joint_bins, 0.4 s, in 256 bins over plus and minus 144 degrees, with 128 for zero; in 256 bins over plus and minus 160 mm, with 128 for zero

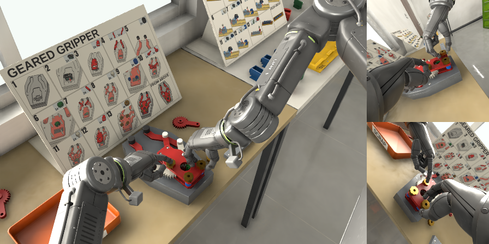R joints 110 39 -121 133 49 -65 97, 432 -88 80, -2 0 -100, 98 18 -2, 25, tips 13 21 104, 20 58 106, 6 58 106, -8 34 54, -18 33 49. L joints 69 34 -77 89 112 -53 -35, 495 2 66, -21 -26 -94, -20 95 -22, 0, tips 27 -65 79, 24 -92 102, 4 -33 53, -8 -32 49, -19 -32 46. Torso joints 605. Base. Camera 200 315 701, 40 -57 -72, -81 -59 1

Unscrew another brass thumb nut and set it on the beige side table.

138 108 119 117 156 124 164 78 128 128 128 128 128 128 128 128 128 128 128 129 128 128 129 128 128 128 128 128 128 128 0 128 128 128 128 127 128 128 128 128 128 128 128 128 128 128 128 128 128 128
